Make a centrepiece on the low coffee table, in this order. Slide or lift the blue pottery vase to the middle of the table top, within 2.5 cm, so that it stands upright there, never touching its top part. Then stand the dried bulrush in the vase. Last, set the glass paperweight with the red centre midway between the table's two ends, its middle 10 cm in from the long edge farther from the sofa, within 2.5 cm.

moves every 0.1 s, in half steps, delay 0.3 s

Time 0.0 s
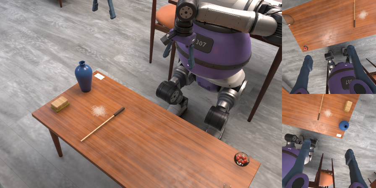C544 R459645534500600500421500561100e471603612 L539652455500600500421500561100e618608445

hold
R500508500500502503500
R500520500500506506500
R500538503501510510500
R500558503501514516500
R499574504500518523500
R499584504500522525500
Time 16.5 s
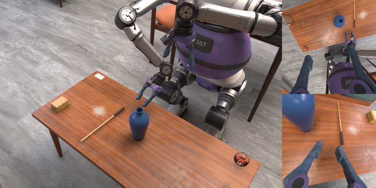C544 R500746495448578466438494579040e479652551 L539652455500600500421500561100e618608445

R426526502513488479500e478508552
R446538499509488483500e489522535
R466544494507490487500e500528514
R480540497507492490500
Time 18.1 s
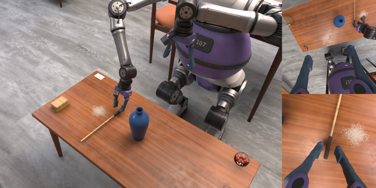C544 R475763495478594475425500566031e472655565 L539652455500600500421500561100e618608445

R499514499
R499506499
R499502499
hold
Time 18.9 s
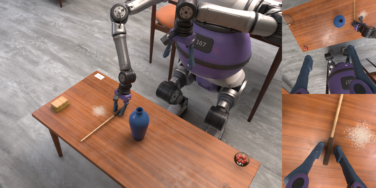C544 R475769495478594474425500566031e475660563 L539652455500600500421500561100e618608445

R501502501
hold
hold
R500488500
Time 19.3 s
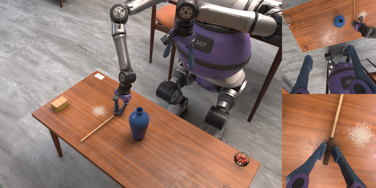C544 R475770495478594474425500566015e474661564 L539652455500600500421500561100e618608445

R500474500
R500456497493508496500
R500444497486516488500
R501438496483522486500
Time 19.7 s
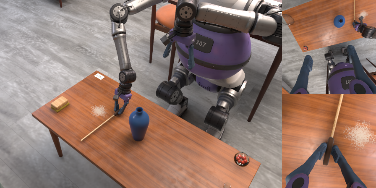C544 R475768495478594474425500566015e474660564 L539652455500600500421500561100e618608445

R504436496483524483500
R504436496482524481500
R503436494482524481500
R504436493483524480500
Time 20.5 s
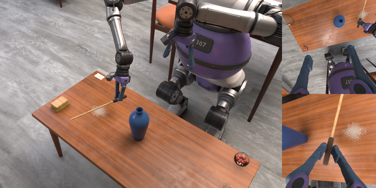C544 R477739493489589457456535583015e466649583 L539652455500600500421500561100e618608445

R507436490486522477500
R509436489485522476500
R510436487486522474500
R509436486488522476500
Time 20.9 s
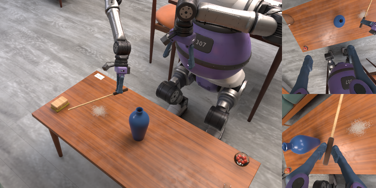C544 R478726491495586449475548584015e464645589 L539652455500600500421500561100e618608445

R509436486489520474500
R512436486488520473500
R510438485488520473500
R512438483489518472500e500486508
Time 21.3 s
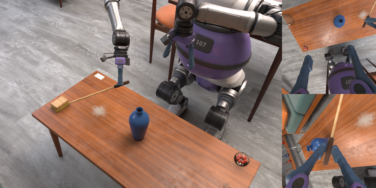C544 R480710488503580440503560580015e464642596 L539652455500600500421500561100e618608445

R513436482489518472500e498482510
R513436482489518472500
R513440482492518472500
R514438480492516469500
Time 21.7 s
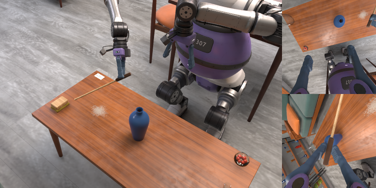C544 R482697484509574433525563573015e464640598 L539652455500600500421500561100e618608445

R517440478492516469500
R516440476492516469500
R517440475492514469500
R517440475493514470500
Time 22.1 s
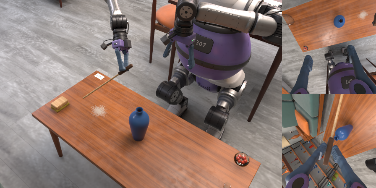C544 R486682480516566426552558563015e463637599 L539652455500600500421500561100e618608445

R517440475495514469500
R519442473493514467500e499486487
R522444471493512467500
R525446468495510466500
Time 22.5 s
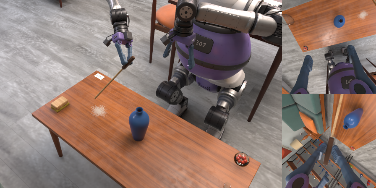C544 R490668474523557421571546554015e463636597 L539652455500600500421500561100e618608445

R525450465496510465500
R526454464496510467500
R529458461496510467500
R530468460498508469500
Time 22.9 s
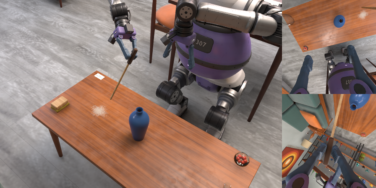C544 R495656467529548417585527545015e463634591 L539652455500600500421500561100e618608445

R530480460498506472500
R523490466498506477500
R515496478499504484500
R507500490
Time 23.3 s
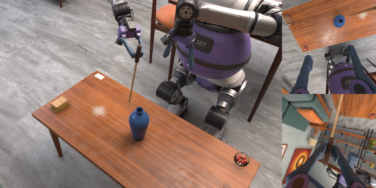C544 R502649458534539414592506539015e464634583 L539652455500600500421500561100e618608445

R503500497
hold
hold
R500510503499500499500 L510508496
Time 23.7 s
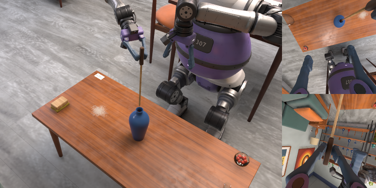C544 R504649455535536414593500538015e465635580 L539652455500600500421500561100e618608445

R500520503 L520518492
R500526500 L533530488
R500528500499500501500 L544540482
R500530500 L558554477
R500530500 L567564474
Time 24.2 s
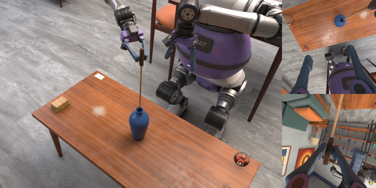C544 R504652455536535413593500538015e465637581 L542655454500600500421500561100e622610442

R500530500 L573568472
R500530500 L574568470
R500536500 L575570472e577532487
R500544500 L575570472e574530493
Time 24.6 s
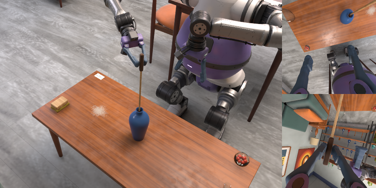C544 R504657455535535413593500538015e465639581 L553665449500600500421500561100e633615438

R500560500 L573570472e572530497
R500574500 L573572472
R500582500 L573572472
R500582500 L573572472
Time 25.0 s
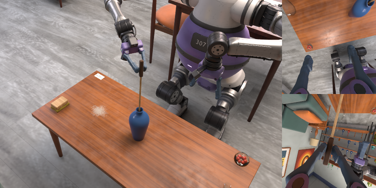C544 R504667455535535413593501538015e465645581 L572683442500600500421500561100e654624435

R499580501 L571572473
R500574500 L571574473
R500566500 L570574472
R499558501 L570576472
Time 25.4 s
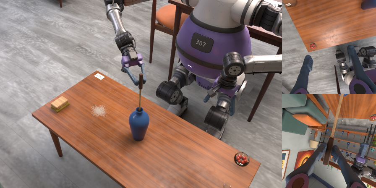C544 R504685455535535413593500538015e468656581 L588699436500600500421500561100e669632437

R500546500 L568578473
R500536500 L567578474e539518518
R500528500 L564578474e531512515
R500520500 L561580477
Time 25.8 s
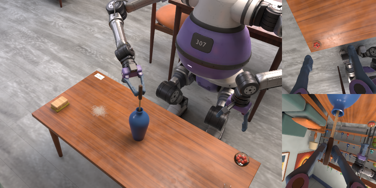C544 R504699456535535413593500538015e471666581 L604716430500600500421500561100e681638441

L553578480
R500502500 L544572482
L531560486
L523552492
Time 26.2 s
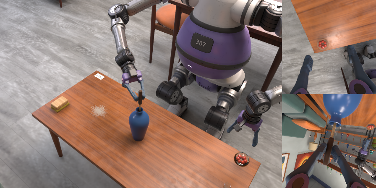C544 R504705456535535413593500538015e473670581 L618734424500600500421500561100e686642443

L513540496
L506528497
L501514499
hold
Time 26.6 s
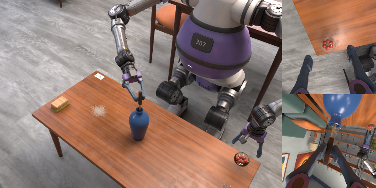C544 R504705455535535413593500538015e473670581 L625747422500600500421500561100e686646444

hold
hold
hold
R500500500500500500530
hold
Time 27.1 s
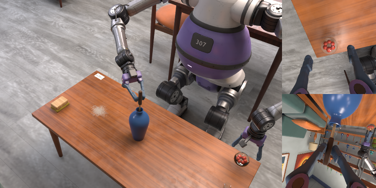C544 R504705455535535413593500538015e473670581 L625750421500600500421500561100e685646443

hold
hold
hold
hold
R497498506 L500506500
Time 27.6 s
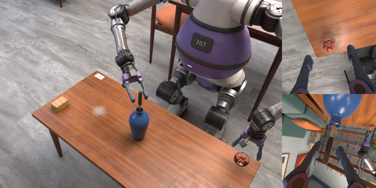C544 R504705455535535413593500538045e473670581 L625750421500600500421500561100e685646443

R494496517 L500516500
R487494532 L500528500
R481492546 L500540500
R474486559 L499546501
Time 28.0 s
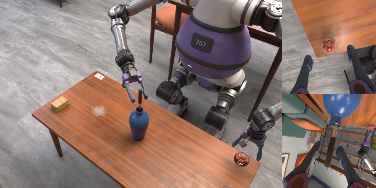C544 R503704456535535413593501538045e472669583 L625751421500600500421500561100e684647443

R463478569 L501546501
R456470567 L500540500
R455466557 L500534500e482512495
R460466545 L500528500
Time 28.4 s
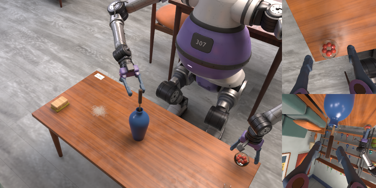C544 R498702468535535413593501538045e470668596 L625760421500600500421500561100e680652442

R464468535 L500520500
R471474525 L500512500500500500460
R477482517 L500504500500500500460
R486490511 L500502500500500500460
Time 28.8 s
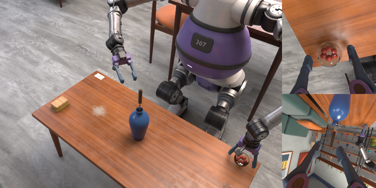C544 R489694480535535413593501538045e470664608 L625767421500600500421500561100e677654442

hold
hold
R499500499
hold
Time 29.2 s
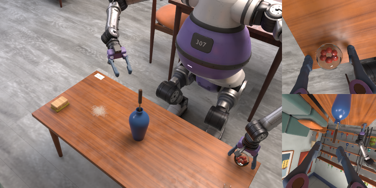C544 R485691483535535413593501538045e470663611 L625768422500600500421500561100e676655441

L500500500500500500460
L500500500500500500471
hold
hold
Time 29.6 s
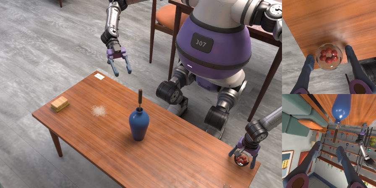C544 R484691483535535413593501538045e470663611 L625768422500600500421500562079e676655441

L499488501
L496474504
L480464511
L463460522
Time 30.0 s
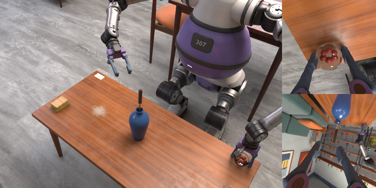C544 R484691483535535413593501538045e470663611 L625768422500600500421500562069e677654442

L443468536
L426480547
L416492554
L414496555e434514486
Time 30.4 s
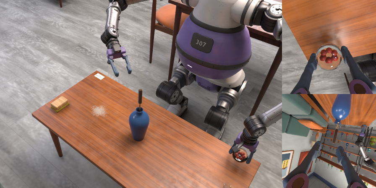C544 R484691483535535413593501538045e470663611 L621762424500600500421500561069e677652441

L413498556e428516489
L413498556e427518493
L413498556e425520497
L413498556e424520501
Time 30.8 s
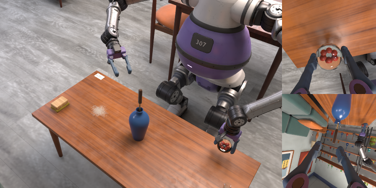C544 R484691483535535413593501538045e470663611 L603759436500600500421500561069e666654438

L414498558e419518506
L414498555e419520511
L414496555
L413496556
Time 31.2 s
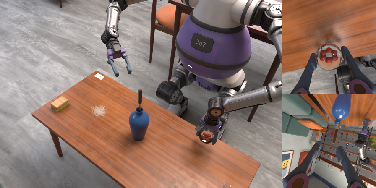C544 R484691483535535413593501538045e470663611 L584759448500600500421500562069e649659438

L413496556
L414498555
L414498555
L414498555
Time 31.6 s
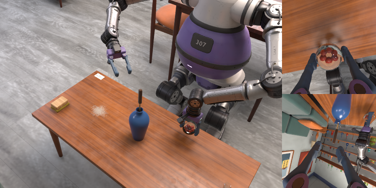C544 R484691483535535413593501538045e470663611 L564759461500600500421500561069e631664441

L414498555
L417502552
L430510545
L444518537
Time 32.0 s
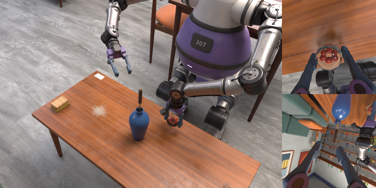C544 R484691483535535413593501538045e470663611 L543759475500600500421500561069e608668453

L461526523
L477530514
L491526506
L499518501
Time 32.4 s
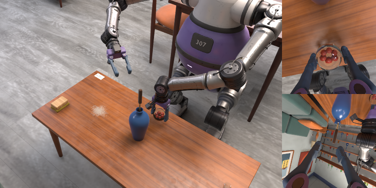C544 R484691483535535413593501538045e470663611 L528763484501600500421500561069e596673465

hold
hold
hold
hold
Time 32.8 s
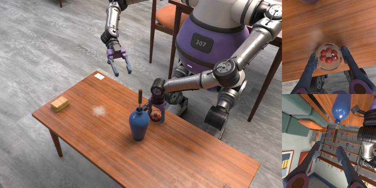C544 R484691483535535413593501538045e470663611 L526768486500600500421500561069e595675468

L500500500500500500521
hold
hold
hold
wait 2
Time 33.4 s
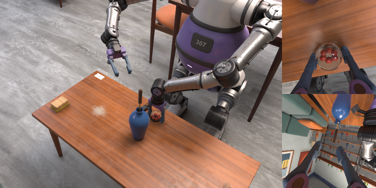C544 R484691483535535413593501538045e470663611 L526768485500600500421500562069e595675469

L501498499
L501488499
L500472500
L499452501
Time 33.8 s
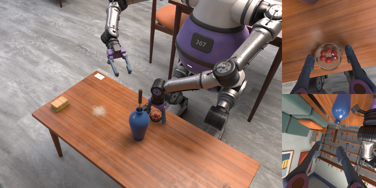C544 R484691483535535413593501538045e470663611 L526768485500600500421500562090e595675468

L499436499
L507420496
L514408492
L533412479
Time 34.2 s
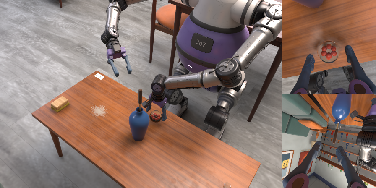C544 R484691483535535413593501538045e470663611 L526758485500600500421500562090e596670463

L551422470
L559436466
L554448467
L543462475
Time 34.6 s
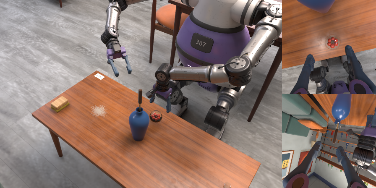C544 R484691483535535413593501538045e470663611 L532741482499600500421500561090e601661455

L530476482
L516488490
hold
hold
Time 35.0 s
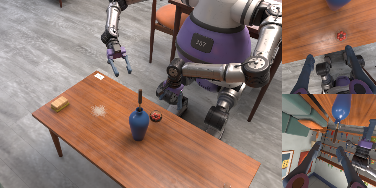C544 R484691483535535413593501538045e470663611 L543730475499600500421500561090e614653444

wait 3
L501500499
hold
L500500500
hold
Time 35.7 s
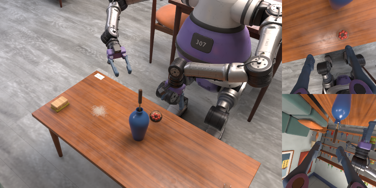C544 R484691483535535413593501538045e470663611 L544730475500600500421500562090e614652444

hold
hold
hold
hold
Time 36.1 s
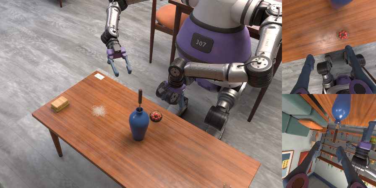C544 R484691483535535413593501538045e470663611 L544730475500600500421500562090e614652444

hold
hold
hold
hold
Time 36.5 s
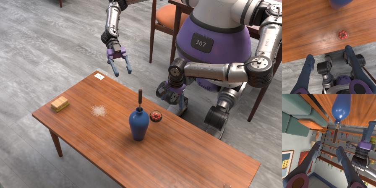C544 R484691483535535413593501538045e470663611 L544730475500600500421500562090e614652444

done
